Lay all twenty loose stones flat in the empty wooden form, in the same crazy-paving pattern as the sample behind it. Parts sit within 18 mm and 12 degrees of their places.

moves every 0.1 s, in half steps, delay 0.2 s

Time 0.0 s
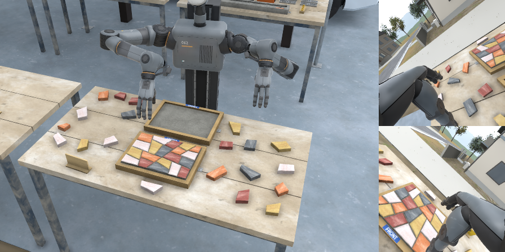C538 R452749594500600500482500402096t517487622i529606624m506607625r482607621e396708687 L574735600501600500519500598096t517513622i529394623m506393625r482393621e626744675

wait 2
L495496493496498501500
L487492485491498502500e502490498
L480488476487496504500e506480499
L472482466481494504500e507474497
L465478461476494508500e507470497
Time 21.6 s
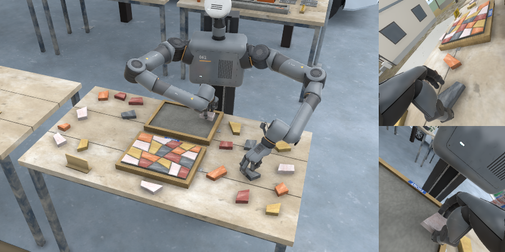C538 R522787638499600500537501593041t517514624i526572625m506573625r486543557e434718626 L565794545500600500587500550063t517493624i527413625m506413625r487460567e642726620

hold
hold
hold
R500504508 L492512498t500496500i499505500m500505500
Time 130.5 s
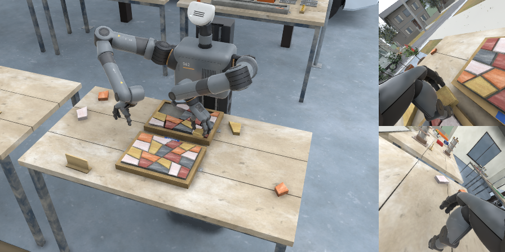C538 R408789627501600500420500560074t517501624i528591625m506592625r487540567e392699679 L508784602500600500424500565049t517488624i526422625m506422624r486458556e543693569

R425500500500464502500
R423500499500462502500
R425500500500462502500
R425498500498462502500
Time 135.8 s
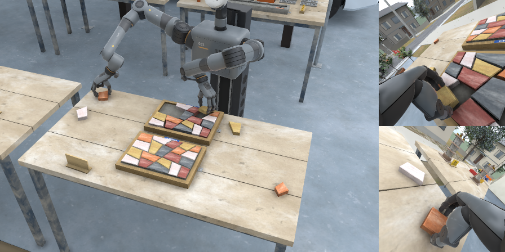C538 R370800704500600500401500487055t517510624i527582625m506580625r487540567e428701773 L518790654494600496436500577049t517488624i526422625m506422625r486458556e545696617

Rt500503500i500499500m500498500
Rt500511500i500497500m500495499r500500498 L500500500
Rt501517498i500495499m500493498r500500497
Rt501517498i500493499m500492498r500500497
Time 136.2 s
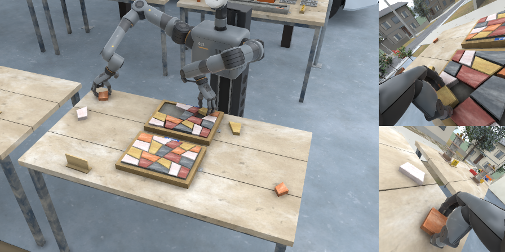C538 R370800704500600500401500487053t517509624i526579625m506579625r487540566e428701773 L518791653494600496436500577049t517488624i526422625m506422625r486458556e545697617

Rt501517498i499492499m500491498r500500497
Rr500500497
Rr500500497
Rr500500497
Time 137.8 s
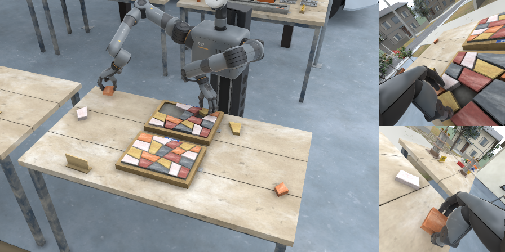C538 R384786699500600499401500517051t517511624i526579625m506579624r487542557e430700774 L520789650494600496437500577056t517491624i527418625m506418625r487458557e550694615

R562498475502536500500 L552500410506504491500r500501506
R562498475500536498500 L554500409503506496500r500501505
R561498479500536498500 L554500409500506500500r500501504
R561498479500536500500 L555500407500504500500
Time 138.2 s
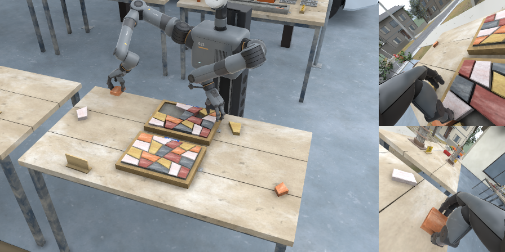C538 R398786694500600500410500543051t517511624i526579625m506579624r487542557e424699764 L531788631500600501440500580065t517495624i527413625m506412625r487459564e572690611

R561500479500536500500e477494439 L554498409500504500500
R561500479500536498500e482494435 L555498407498506500500
R559498479500536498500 L555500407498506500500e589496525
R559498479500536498500 L555500407498504500500
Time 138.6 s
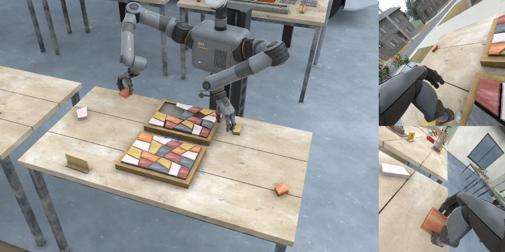C538 R411785690499600500425500566051t517511624i526579625m506579624r487542557e419698751 L542788611500600501443499582066t517495624i527413625m506412625r487460566e596688613

R559498479500536498500 L554498409498504500500e580516528
R559500479500536500500 L554500409500506498500e576524529
R561500479500536500500 L555500407500506498500
R561498479500536498500 L555500407500504500500
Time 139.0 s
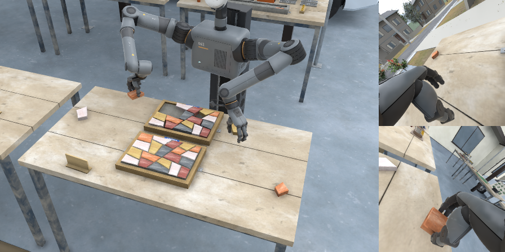C538 R424785685500600500446500584051t517511624i526579625m506579624r487542557e417699738 L554788590500600501447499585066t517495624i527413625m506412625r487460566e614691619

R559498481500534498500 L554500411498504500500
R559500481500534500500 L554500409498506500500e533520517
R559498479498536500500 L553498406500506500500
R559498479498536498500 L555500407500504500500
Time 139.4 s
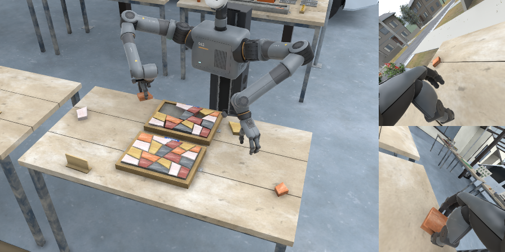C538 R436785681500600500467499594051t517511624i526579625m506579624r487542557e416701730 L565788572500600501450500586066t517495624i527413625m506412625r487460566e621693623

R559498479500536498500 L552498408498506502500
R557500478500536500500 L552498410498506502500
R559500479500536500500 L554498409500504500500
R559498479500536498500e506506467 L553502406500504500500
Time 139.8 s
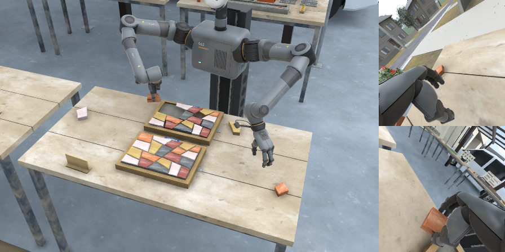C538 R450785676499600500497500600051t517511624i526579625m506579624r487542557e417704719 L578788549500600500454500589066t517495624i527413625m506412625r487460566e624697624

R559498479498536498500 L550510408498506500500
R557498480498534500500 L549516414498506500500
R546502484500528500500 L540518428500504502500
R533506488500522498500 L529518446498504502500
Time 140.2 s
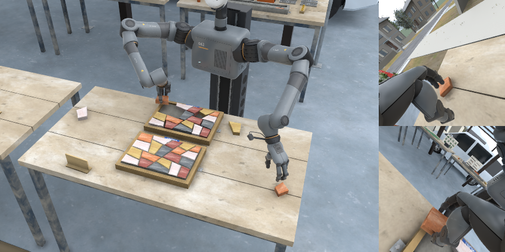C538 R463785671499600500524500597051t517511624i526579625m506579624r487542557e418706712 L590790529501600501457500590066t517495624i527413625m506412625r487460566e620701619

R520506494498514498500 L516514469
R511504498498506500500 L507508485
hold
L500500498500500500500
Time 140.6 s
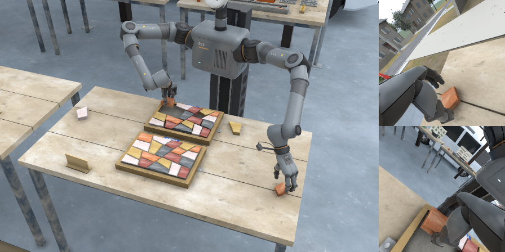C538 R468787669500600500535500594051t517511624i526579625m506579624r487542557e418707710 L594793521500600500459500591066t517495624i527413625m506412625r487460566e617704616

hold
Rt502517498r500501500
hold
hold
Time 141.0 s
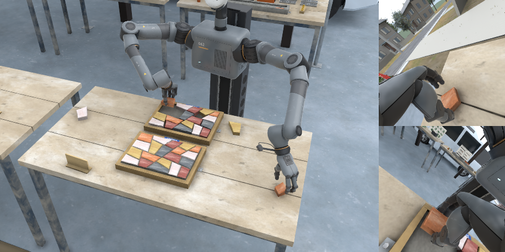C538 R469787670500600500535500594051t517511624i526579625m506579624r486542557e418707710 L594793520500600500459500591066t517495624i527413625m506412625r487460566e616705616

R502504502 L500514502t500495500i500505500m500505500
R502508502 L500528500500502500500
R502512502 L500530498t500495500i500505500m500505500
R500512500 L500524500t500496500i500505500m500505500
R500516500 L500514502t500496500i500505500m500506500
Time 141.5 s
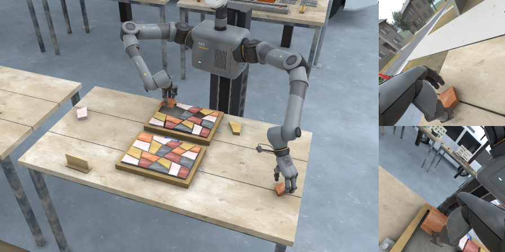C538 R469788670500600500535500594051t517511624i526579625m506579624r486543557e418708710 L594797520500600500460500591057t517491624i527417625m506416625r487460566e615707615

R500520502 L502506502t500496500i500505500m500506500
R499520506 L500502500t500496500i500505500m500506499e493496497
R498514508 L500502500t500496500i500505500m500506500
R497508506 Lt500496500i500505500m500506500
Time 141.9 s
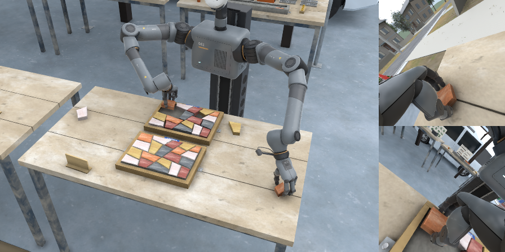C538 R469793670500600500535500594051t517511624i526579625m506579624r486543557e418710709 L594800520500600500460500592046t517486624i526423625m506423625r487460566e614707614

R497504506 Lt499500500i500501500m500501500
R499502504 Lt500494499i500502499m500502498
Lt501487498i500505499m500504498r500500497
R500498502 Lt501483498i499507499m500507498
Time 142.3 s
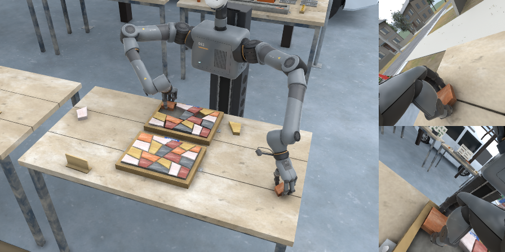C538 R468795671500600500535500594051t517511624i526579625m506579624r486543557e418711710 L594800520500600500460500591043t517486624i526426625m506427625r487460566e614707614

Lr500500497
Lt501484498i499509499m500509498r500500497
L500500500r500500497
Lr500500497
